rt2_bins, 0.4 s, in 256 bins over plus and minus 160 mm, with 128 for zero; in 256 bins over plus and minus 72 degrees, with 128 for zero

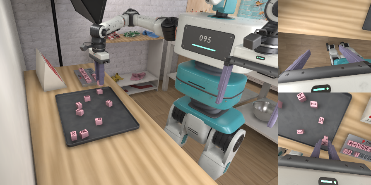R 332 -450 80, 0 0 -100, -5 -100 0, 27. L 290 241 255, 0 0 -100, 4 -100 0, 128. Base. Camera 810 375 530, -60 -64 -48, -75 66 6

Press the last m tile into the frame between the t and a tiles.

0 103 66 128 128 128 48 255 128 128 128 128 128 128 0 128 128 128
